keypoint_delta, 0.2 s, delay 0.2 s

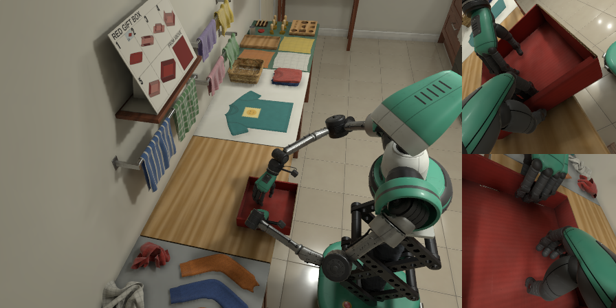R 94 1286 1059, 0 100 0, -72 0 -69, 49, tips 16 20 124, 21 85 125, 4 82 125, -12 85 122, -27 87 109. L 68 1281 888, 0 100 -2, -26 -2 -97, 3, tips 16 -46 122, 21 -64 124, 5 -65 125, -12 -65 121, -27 -65 109. Base. Camera 1303, -4 68 73, 100 6 0

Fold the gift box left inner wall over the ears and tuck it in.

R502518502512499510498503497t499491501i500498500m500501501r500500500 L499503504498500495496501486t503470483i499521492m500512495r500506498l500501500 B500500500
